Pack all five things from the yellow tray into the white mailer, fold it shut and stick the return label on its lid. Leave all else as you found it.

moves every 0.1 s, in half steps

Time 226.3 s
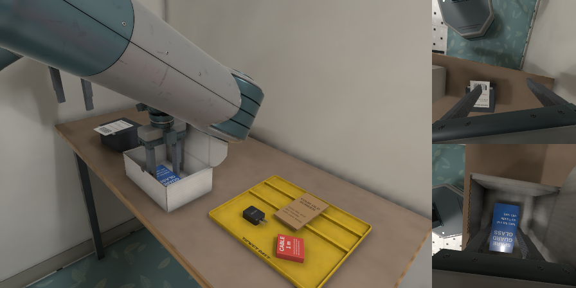C527 R470620430500600500573500568069e509536356 L385585484500600500411500545128e329548428

hold
hold
hold
R502500499500500500512
hold
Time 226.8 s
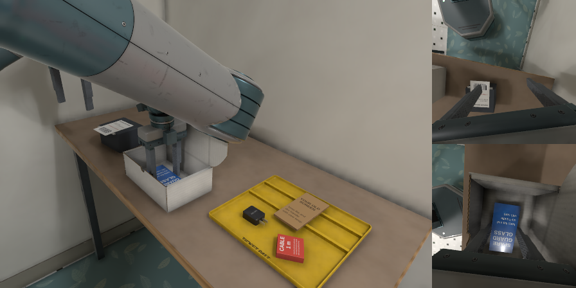C527 R470620430500600499574500568071e509536356 L385585484500600500411500545128e329548428

hold
hold
R499498498
R498476497
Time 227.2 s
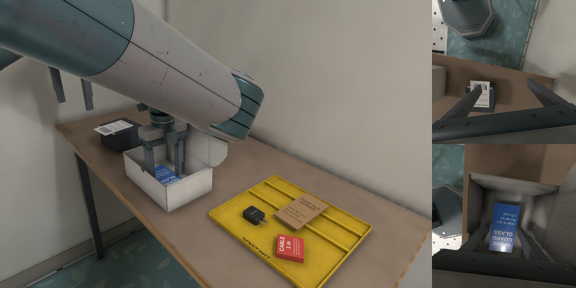C527 R470620430500600499574500568081e509535356 L385585484500600500411500545128e329548428

R498448497
R498414497
R500388491500498500503
R500380470500490500500
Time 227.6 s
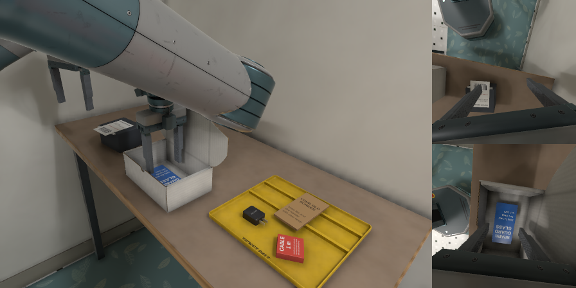C527 R470607429500600500573500568084e512531357 L385585484500600500411500545128e329548428

R502384442500480500500
R509404410500468500500
R520422388498460501500
R540444384497454499500
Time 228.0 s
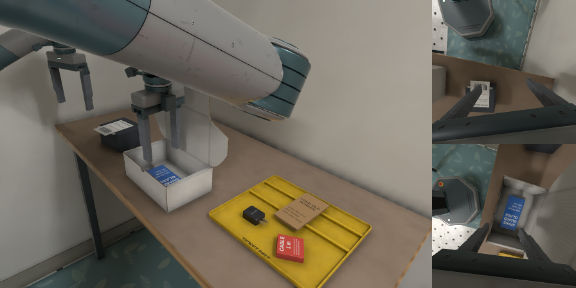C527 R472591416500600501561499579084e522523350 L385585484500600500411500545128e329548428

R563460392497450499500
R587474406497448499500
R606484418498448501500
R617490426498448501500
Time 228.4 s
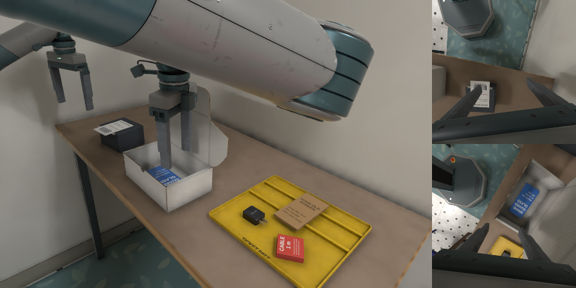C527 R485586402500600500536499593084e534517336 L385585484500600500411500545128e329548428

R621494430498448501500
R622496435498448501500
R623498441500450500500
R623508454499450498500
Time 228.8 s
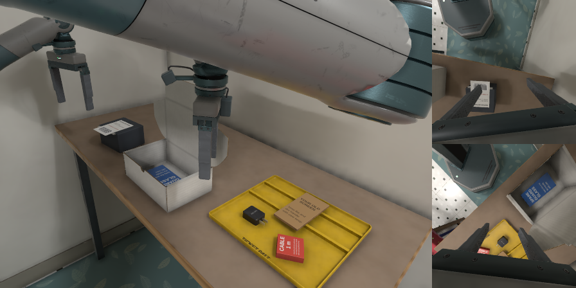C527 R505586392500600500509500600084e543511319 L385585484500600500411500545128e329548428

R627520468499450498500
R629536490499448498500
R633546504500448500500
R632554516500448500500
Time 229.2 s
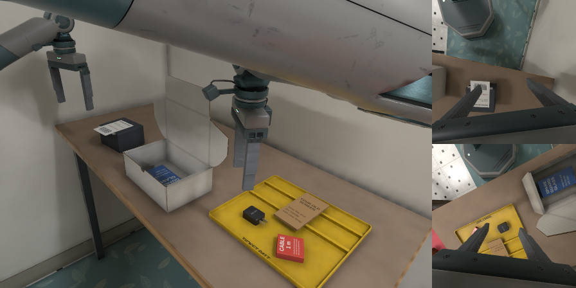C527 R525591391499600500481500598084e546508310 L385585484500600500411500545128e329548428

R633558522502448499500
R633560524501448497500
R632562523501448497500
R629560522501450497500
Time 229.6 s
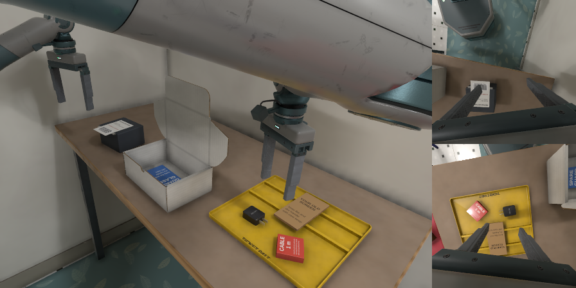C527 R547600395499600499454500589084e545509313 L385585484500600500411500545128e329548428

R620556522501454497500
R599546518501462497500
R574536514501470497500
R544524510503480496500
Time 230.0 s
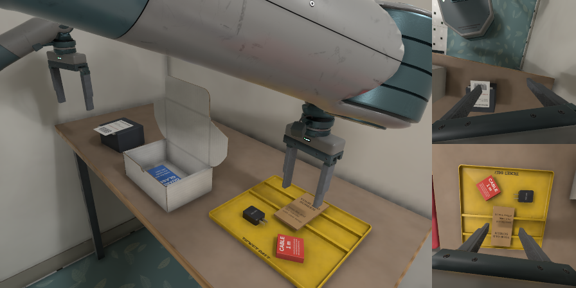C527 R562608398499600499437500578084e542512320 L385585484500600500411500545128e329548428

hold
hold
R502502499
R500500500500500500500
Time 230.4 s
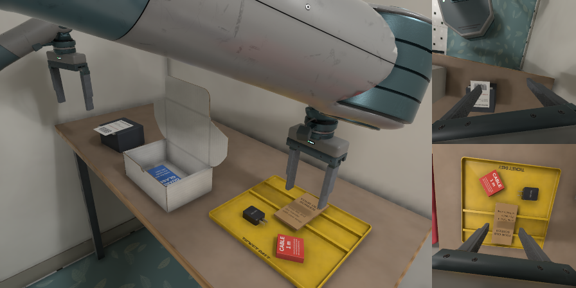C527 R564609398500600500434500576084e541513321 L385585484500600500411500545128e329548428

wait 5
R497500499
hold
hold
R497518499
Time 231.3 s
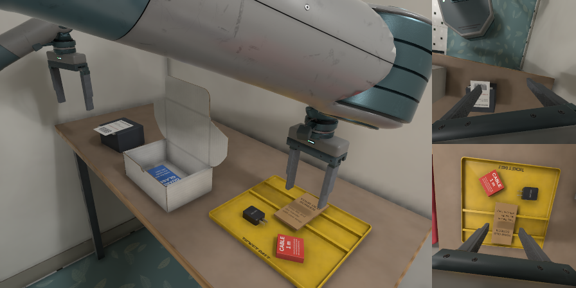C527 R564608398500600500435500576084e541513321 L385585484500600500411500545128e329548428

R497536499
R497550499
R499550498
R499546498
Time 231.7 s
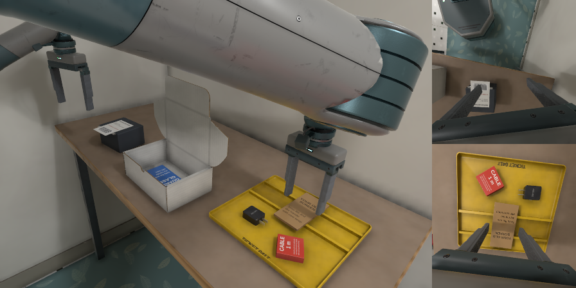C527 R564615398500600500435500576084e540516323 L385585484500600500411500545128e329548428

R499540498
R499526498
hold
hold
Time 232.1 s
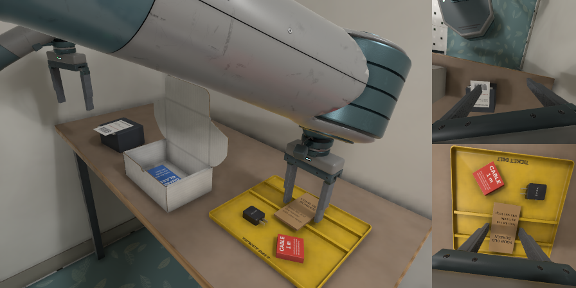C527 R564620398500600500435500576084e538519324 L385585484500600500411500545128e329548428

hold
R497502499500500500460
R497502499500500500460
R497500499500500500460
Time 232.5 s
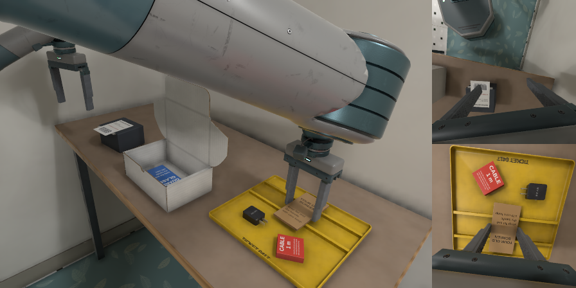C527 R564620398500600500435500576071e538519325 L385585484500600500411500545128e329548428

R497500499500500500490
R499500498500500500490
R499500498500500500490
R499498498
R500488500
R500474500
R500458500
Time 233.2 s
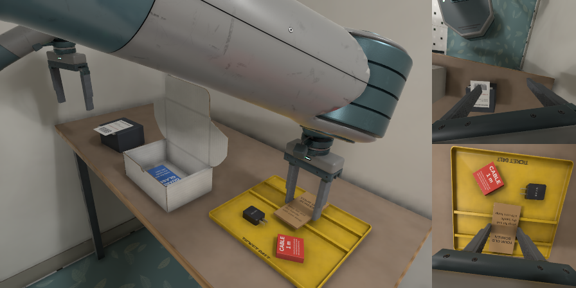C527 R564618398500600500435500576071e538518324 L385585484500600500411500545128e329548428

R499448498
R499446498
R499454498
R497468499
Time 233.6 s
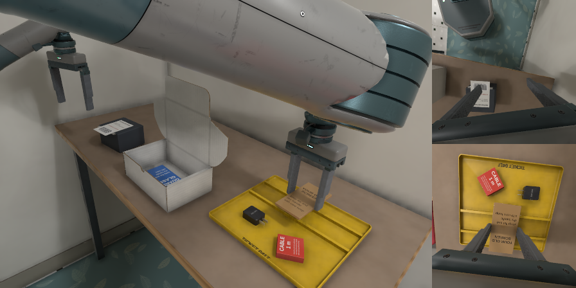C527 R564610398500600500435500576071e541514322 L385585484500600500411500545128e329548428

hold
hold
hold
hold
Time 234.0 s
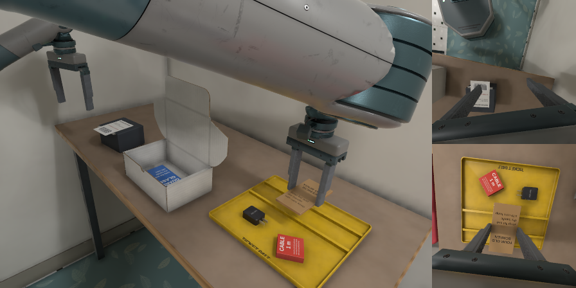C527 R564608399500600500435500576071e541513321 L385585484500600500411500545128e329548428

R481490486500508500500
R460480474500516500500
R433468462500528500500
R408460455500536500500
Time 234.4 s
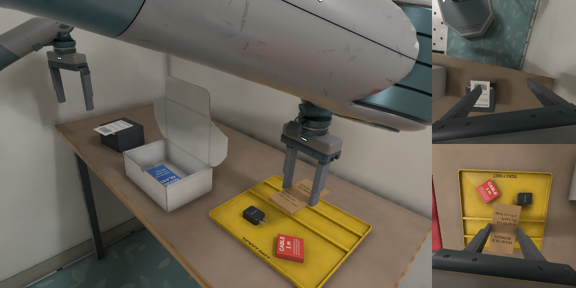C527 R558605395501600500442500582071e543511316 L385585484500600500411500545128e329548428

R391456456501542502500
R379456460501546502500
R371456466499548503500e510482469
R368458473499550503500
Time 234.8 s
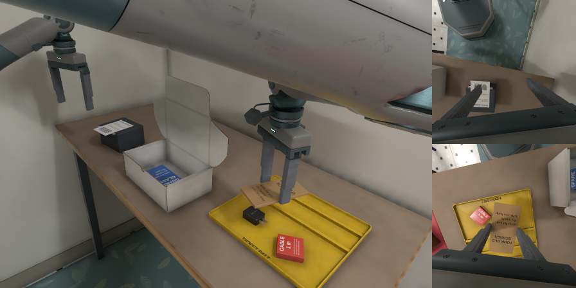C527 R539598389501600501464500593071e546508307 L385585484500600500411500545128e329548428

R366460481499550503500
R367466492499550503500
R370474509498548501500
R374484529498548501500
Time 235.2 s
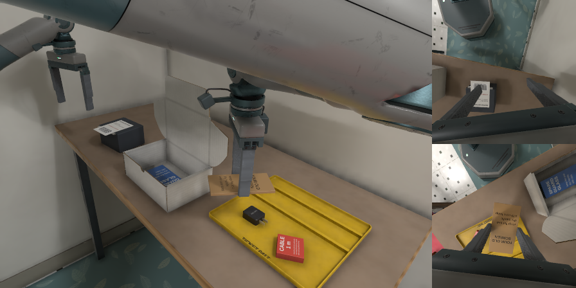C527 R519593388501600500491500600071e546508308 L385585484500600500411500545128e329548428

R377494550500548500500
R379502563501550502500
R381508571501550502500
R382510575501550502500
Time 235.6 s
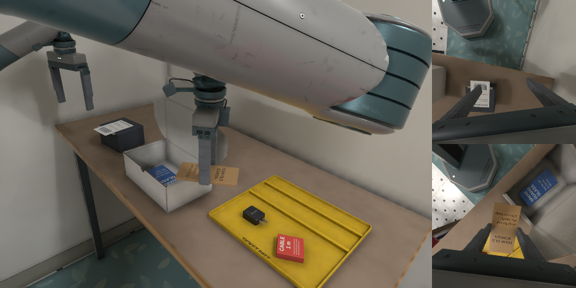C527 R500593398500600500518500598071e541515322 L385585484500600500411500545128e329548428

R382510575500548500500
R383510577500548500500
R384508576502548499500
R390508577502548499500
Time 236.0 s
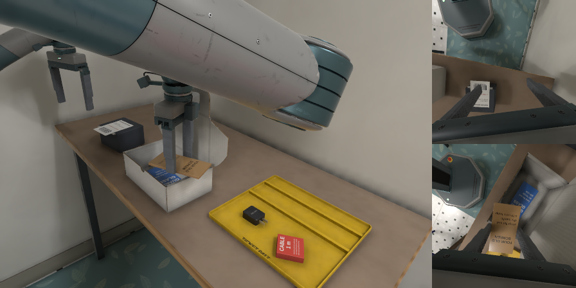C527 R482595410500600499543501590071e531521338 L385585484500600500411500545128e329548428

R405508580502548499500
R426512585502548499500
R452522586501548502500
R476538584503544501500
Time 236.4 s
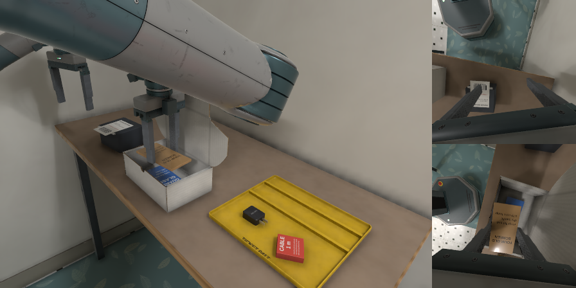C527 R470597423500600499565501576071e519526353 L385585484500600500411500545128e329548428

R491568562503532501500
R497594536
R501600513502508499500
R501590502
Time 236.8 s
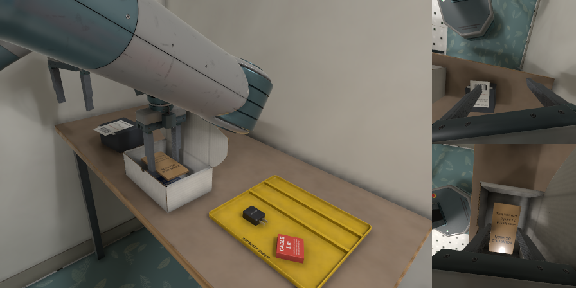C527 R470610430500600499573501568071e512532357 L385585484500600500411500545128e329548428

R502570499
R501554497
R501534497
hold
